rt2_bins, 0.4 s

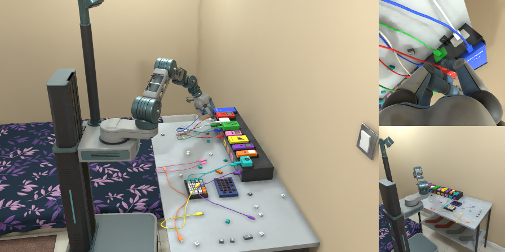R 588 385 97, 53 3 -84, 83 15 53, 0, tips 0 21 128, 11 0 159, 0 -19 95, -15 0 161. Base. Camera 321 -1707 1115, 6 89 -46, 100 -6 2

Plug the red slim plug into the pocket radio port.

0 129 128 129 128 130 128 255 128 128 128 128 128 128 128 128 128 128 128 128 128 128 128
